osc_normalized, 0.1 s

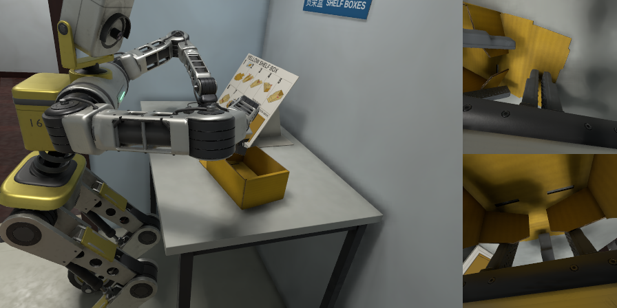R 408 18 814, -17 47 -87, -94 -34 0, 69. L 388 67 798, 15 -40 -90, -31 85 -43, 7. Base. Camera 251 -836 1257, 19 87 -46, 98 -16 11

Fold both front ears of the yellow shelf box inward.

[0.025, -0.067, -0.008, 0.048, 0.017, -0.001, 0.16, 0.000, 0.000, 0.000, 0.000, 0.000, 0.000, 0.84, 0.000, 0.000, 0.000]
